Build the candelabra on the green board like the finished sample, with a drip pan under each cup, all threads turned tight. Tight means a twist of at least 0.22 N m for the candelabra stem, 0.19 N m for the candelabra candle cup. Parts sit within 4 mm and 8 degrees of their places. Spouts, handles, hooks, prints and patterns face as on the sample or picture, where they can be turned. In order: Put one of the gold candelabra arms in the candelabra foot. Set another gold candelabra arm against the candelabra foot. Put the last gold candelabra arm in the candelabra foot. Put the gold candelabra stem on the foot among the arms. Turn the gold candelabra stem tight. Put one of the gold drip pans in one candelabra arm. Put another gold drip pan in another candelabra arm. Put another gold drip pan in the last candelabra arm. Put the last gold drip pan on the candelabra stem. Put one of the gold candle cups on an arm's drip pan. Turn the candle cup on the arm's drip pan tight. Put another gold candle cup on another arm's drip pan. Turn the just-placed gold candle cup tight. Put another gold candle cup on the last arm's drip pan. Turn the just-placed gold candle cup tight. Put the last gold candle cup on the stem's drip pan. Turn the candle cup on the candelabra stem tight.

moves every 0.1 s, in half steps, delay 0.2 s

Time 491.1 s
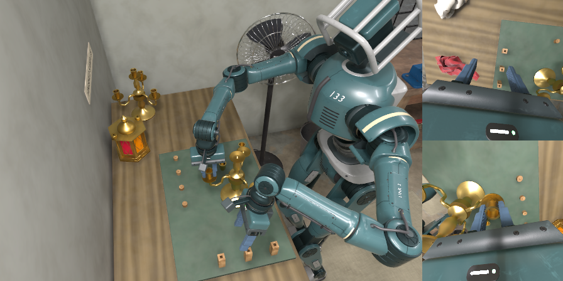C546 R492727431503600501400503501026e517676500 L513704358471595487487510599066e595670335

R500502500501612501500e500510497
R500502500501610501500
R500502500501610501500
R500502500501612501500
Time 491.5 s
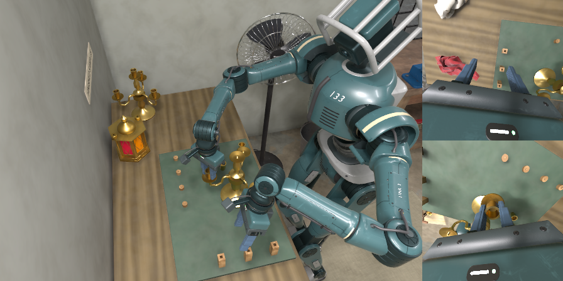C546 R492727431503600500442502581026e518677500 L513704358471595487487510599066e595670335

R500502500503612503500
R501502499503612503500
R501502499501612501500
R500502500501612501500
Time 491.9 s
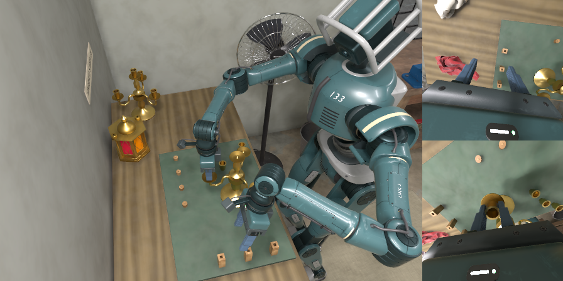C546 R492727431503600500510499599026e518678500 L513704358470595487487510599066e595670335

R500502500501612501500e503516497
R500502500503612500500
R500502500503604500500
R501500499501566501500
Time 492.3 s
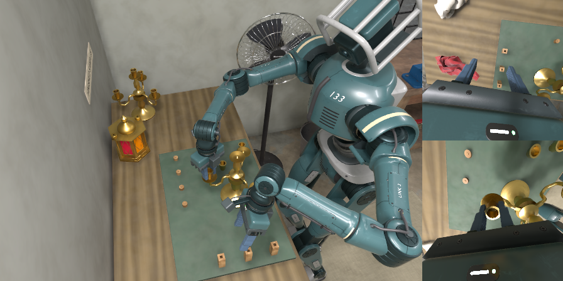C546 R492727431503600500581498559026e518680500 L513704358470595487487510599066e595670335

hold
hold
hold
R501500501500500500513
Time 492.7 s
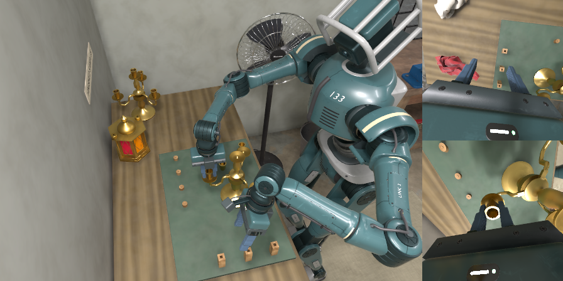C546 R492727431502600500599498513026e518682499 L513704358470595487487510599066e595670335

hold
hold
hold
R499500499500476500500
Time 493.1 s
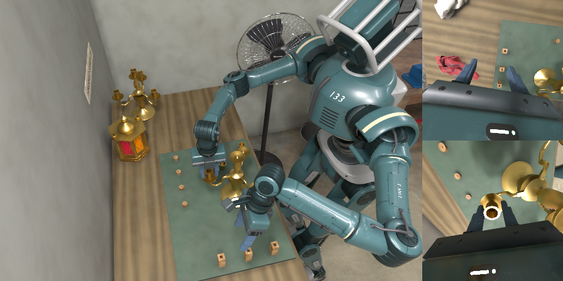C546 R492727431502600500599497513039e518682499 L513704358470595487487510599066e595670335

R499500499499432499500
R499500499499400499500
R500500500497390500500
R501500499497388500500
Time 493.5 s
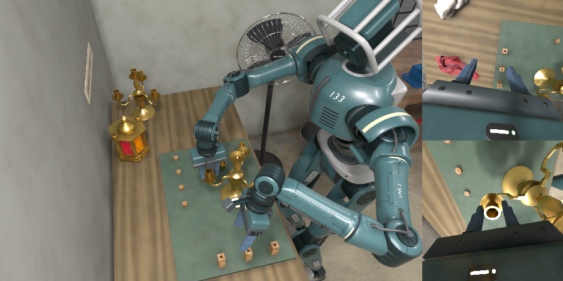C546 R492727430503600500593497536039e518681499 L513704358470595487487510599066e595670335

R499500499497388500500
R499500499497390500500
R500500500497390500500
R499500501499388501500
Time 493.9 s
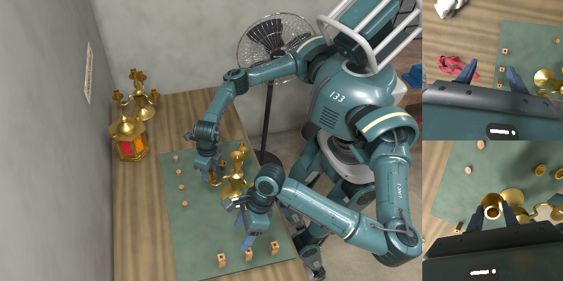C546 R492727430503600500527499596039e518679500 L513704358470595487487510599066e595670335

R500500500500388500500
R500500500499390499500
R500500500497390500500
R500500500497406500500
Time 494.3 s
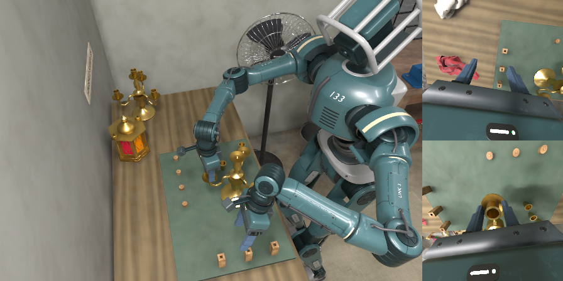C546 R492727430503600500456501590039e518677500 L513704358470595487487510599066e595670335

R500500500499434499500
R500500500500454500500
R500500500500462500500
R500500500500464500500
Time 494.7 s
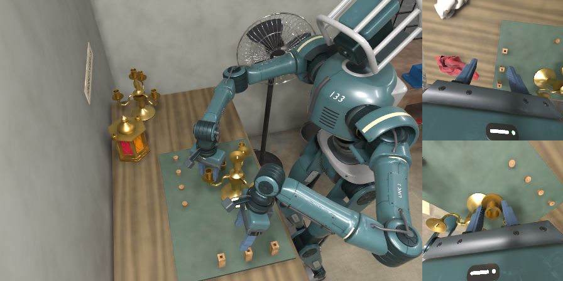C546 R492727430503600500408503540039e517676500 L513704358470595487487510599066e595670335

R500500500500464500500
R500500500499448499500
R500500500497418500500
R499500501497396500500
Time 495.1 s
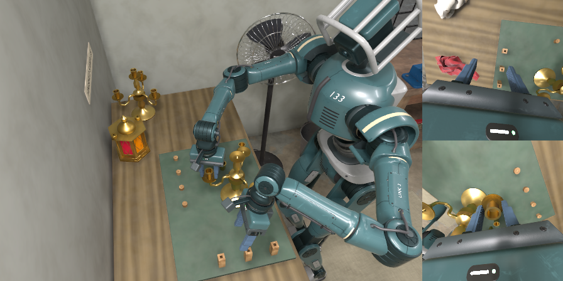C546 R492727430503600501401503512039e517676500 L513704358470595487487510599066e595670335

R500500500499390499500
R500500500499390499500
R500500500497388500500
R500500500497388500500
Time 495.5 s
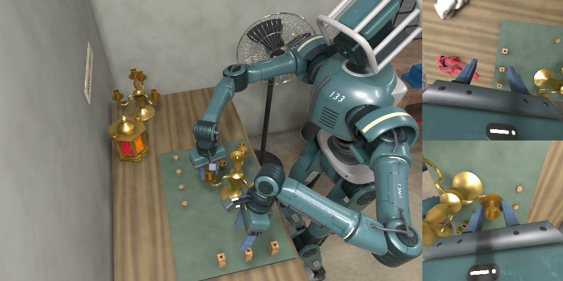C546 R492727430503600500420503441039e517675500 L513704358470595487487510599066e595670335

R500500500497388500500e500506500
R500500500499388499500
R500500500500388500500
R500500500499390501500
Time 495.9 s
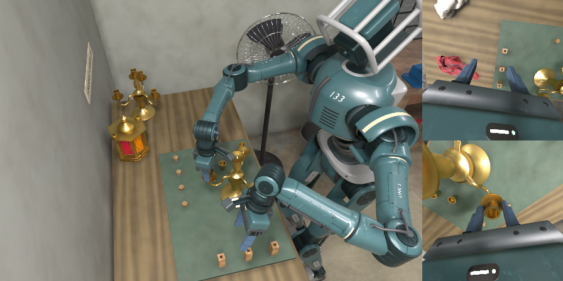C546 R491727430503600500479500402039e517675500 L513704358470595487487510599066e595670335

R500500500497390500500
R500500500499414499500
R500500500500456500500
R500500500500488500500
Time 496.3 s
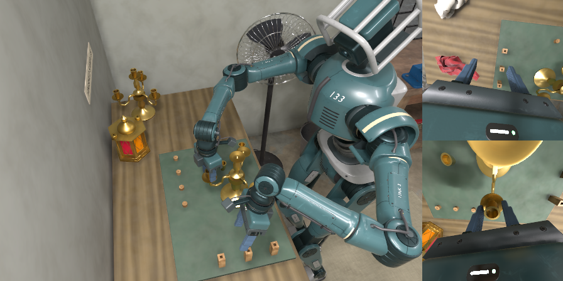C546 R492727430502600500558499419039e517674500 L513704358470595487487510599066e595670335

hold
R500500500500502500477
hold
R500500500500500500500
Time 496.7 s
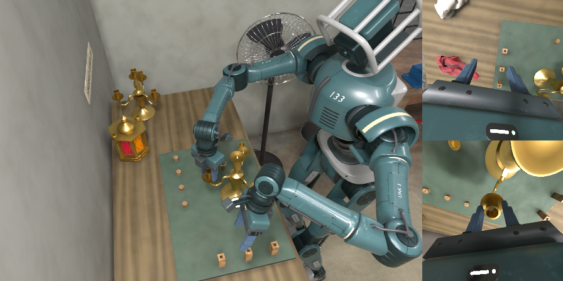C546 R491727430503600500573498431039e517674500 L513704358470595487487510599066e595670335

hold
hold
hold
R500500500500524500500
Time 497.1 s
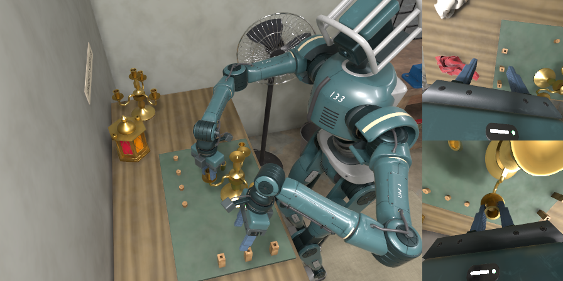C546 R491727430502600500573498431027e517674500 L513704358470595487487510599066e595670335

R500500500501568499500
R500500500503600500500
R501500499503610500500
R501500499501612501500
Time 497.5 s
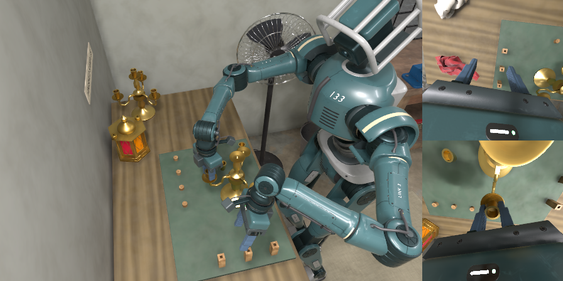C546 R491727430503600501537500407027e517674500 L513704358471595487487510599066e595670335

R501500499500612500500
R501500499500612500500
R500500500503612500500
R501500499501610501500
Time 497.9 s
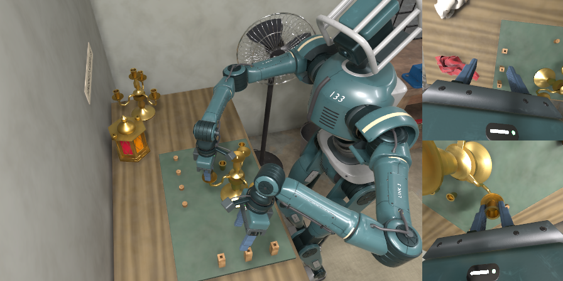C546 R491727430503600500456501410027e517675500 L513704358471595487487510599066e595670335

R500500500500612500500
R500502500500612500500
R500500500503612500500
R500500500501612501500e500510497
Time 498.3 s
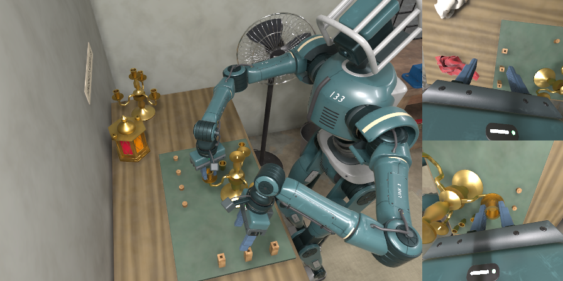C546 R492727430503600500408503462027e517675500 L513704358470595487487510599066e595670335

R500500500501612501500
R499500499501594501500
R499500499501566501500
R497500500500546500500
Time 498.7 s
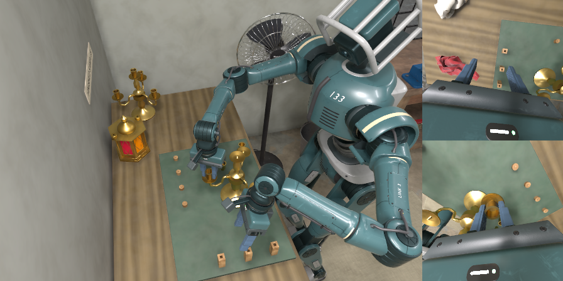C546 R492727430503600501412502548027e518677499 L513704358470595487487510599066e595670335

R497500500500538500500
R497500500501536501500
R497500500500536503500
R497500500499536501500
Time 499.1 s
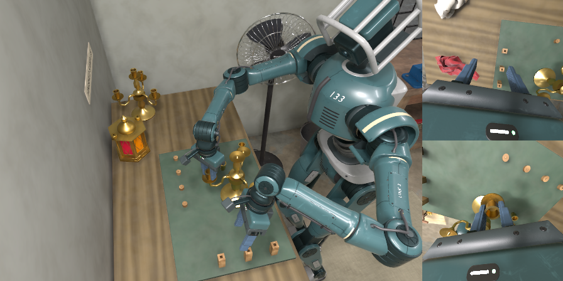C546 R492727430503600500429502570027e518677499 L513704358470595487487510599066e595670335

R497500500500536500500
R497500500501538501500
R497500500501538501500
R497500500501536501500
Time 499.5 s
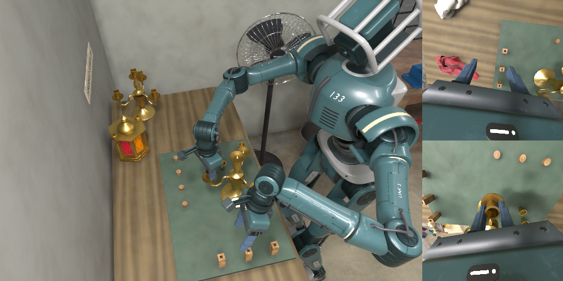C546 R492727430503600500454501589027e518678499 L513704358470595487487510599066e595670335

R497500500501536501500
R497500500501552501500
R497500500501582501500
R497500500501604501500
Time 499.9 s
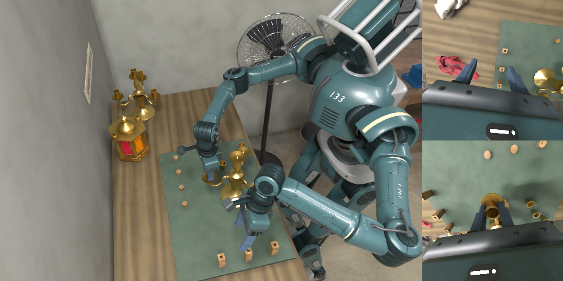C546 R492727430503600500477500597027e518678499 L513704358470595487487510599066e595670335

R499500501501612501500
R499500501503612503500e503514500
R499500501503612500500
R499502499503612500500
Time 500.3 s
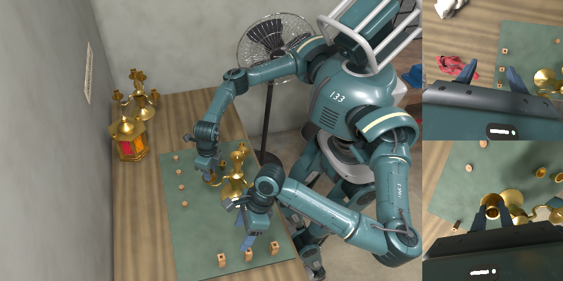C546 R492727430503600500559498580027e518680499 L513704358470595487487510599066e595670335

R500500500501612501500
R500500500501586501500
R500502500500542500500
hold
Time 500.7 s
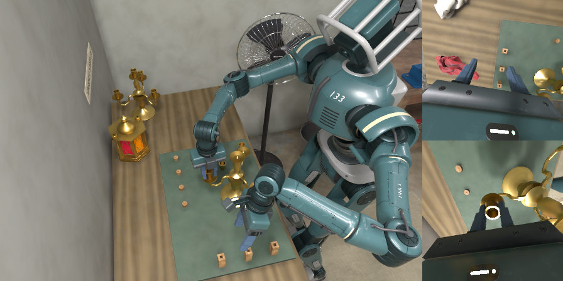C546 R492727430503600500598497517027e518682499 L513704358471595487487510599066e595670335

hold
R500500500500500500512
hold
hold
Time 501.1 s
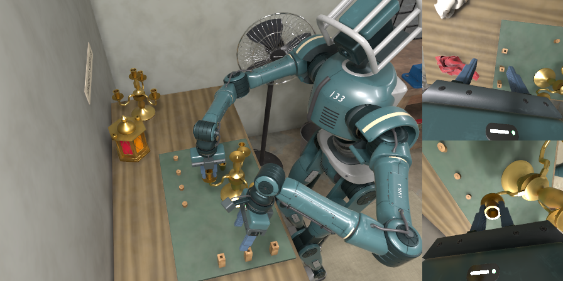C546 R491727430503600500599497512027e518682499 L513704358471595487487510599066e595670335

hold
R500500500500492500500
R500500500500456500500
R500500500499418501500
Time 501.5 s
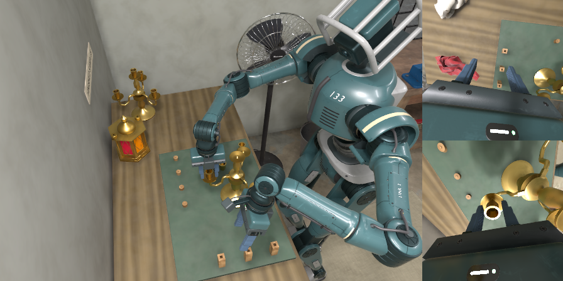C546 R492728430503600500599497514039e518682499 L513704358471595487487510599066e595670335

R500500500497400500500
R500500500499398499500
R499500501499396499500
R499500499499402501500
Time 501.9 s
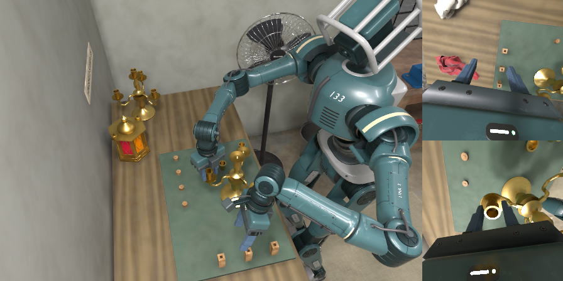C546 R492728430503600500568498573039e518680499 L513704358470595487487510599066e595670335

R500500500499438501500
hold
R499500501
R499500501500500500478
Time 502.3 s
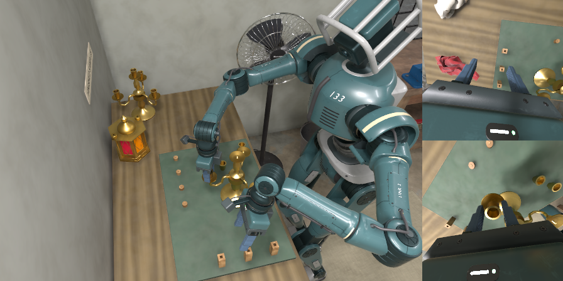C546 R492727430502600500528499596039e518679500 L513704358470595487487510599066e595670335

hold
hold
hold
R500500500500506500500
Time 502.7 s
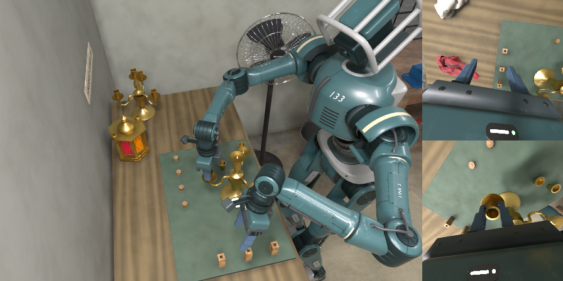C546 R491727430502600500528499596027e518679500 L513704358470595487487510599066e595670335

R500500500500530500500
R500500500501558499500
R500500500501570499500
R501500499501570501500
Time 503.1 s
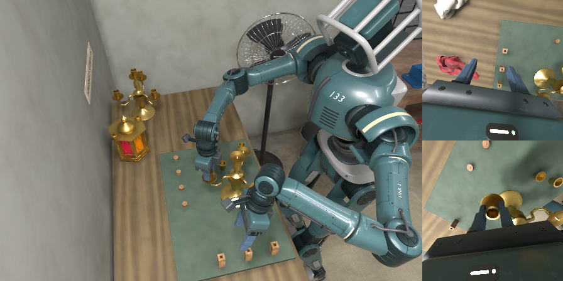C546 R491727430502600500542499591027e518679500 L513704358470595487487510599066e595670335

R500500497500558500500
R500500497501546499500
R500500497500538500500
R501500496500532500500
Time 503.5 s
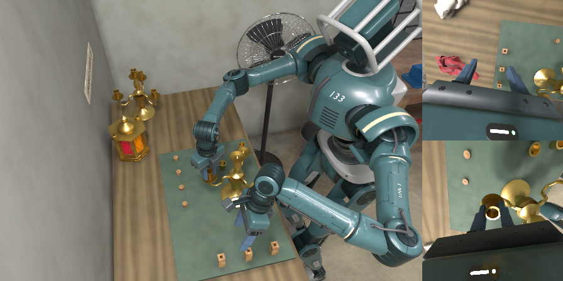C546 R491728430503600501581497559027e518680499 L513704358470595487487510599066e595670335

R501500496500526500500
R501500496500520500500
hold
R501500496499506499500
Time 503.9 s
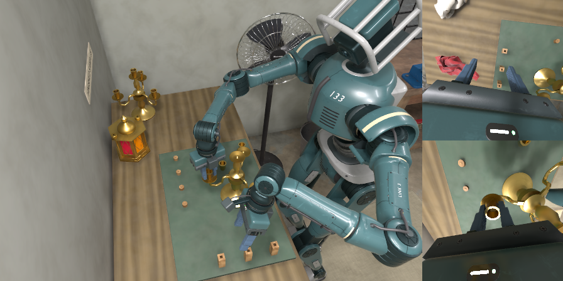C546 R491728430502600501590497544027e518680499 L513704358470595487487510599066e595670335

hold
hold
R500500497500500500513
R500502500
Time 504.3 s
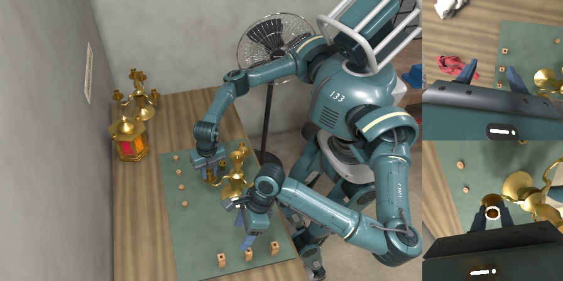C546 R491728431503600501591497541027e518680499 L513704358470595487487510599066e595670335

hold
R500500503500500500500
R500500500
hold
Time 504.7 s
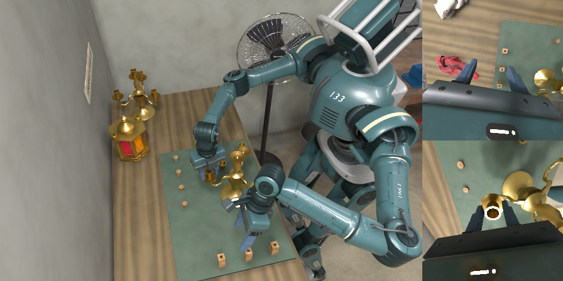C546 R491728431503600501591497542040e518680499 L513704358471595487487510599066e595670335

hold
hold
R500478500
R500460503500498500500
R498466511500494500500
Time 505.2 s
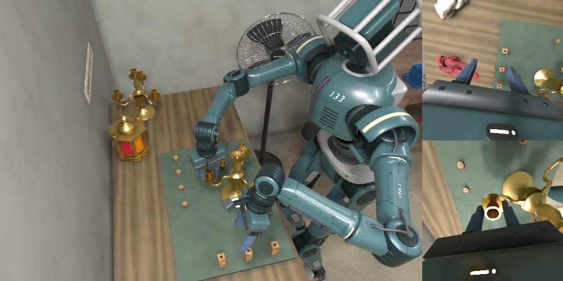C546 R491728431503600501591497542040e518679499 L513704358470595487487510599066e595670335

R494486530500488500507
R488514554500476500500
R486540574499466499500
R493558584499460499500e496542584
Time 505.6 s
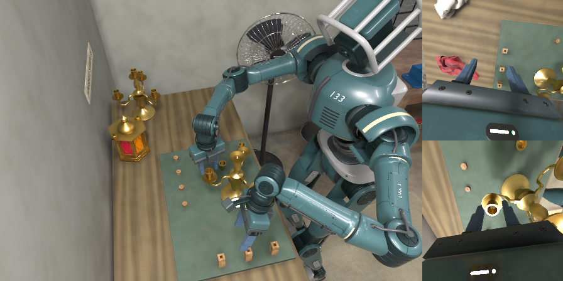C546 R491722433502600501589497546045e517677502 L513704358470595487487510599066e595670335

R506564585497458500500
R525566578499458501500
R542566575500458500500
R553562566500458500500
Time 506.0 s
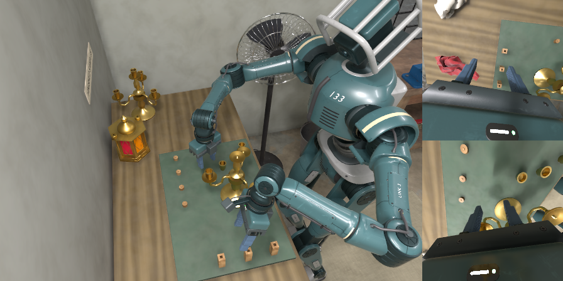C546 R489733450502600500573499569047e516685520 L513704358471595487487510599066e595670335

R556558557499460499500
R548544542499470499500
R534528529500480500500
R517514514500490500500
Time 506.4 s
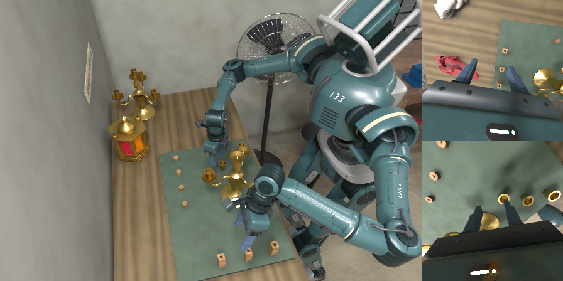C546 R501747466502600500545500589047e521693540 L513704358470595487487510599066e595670335

hold
hold
hold
hold
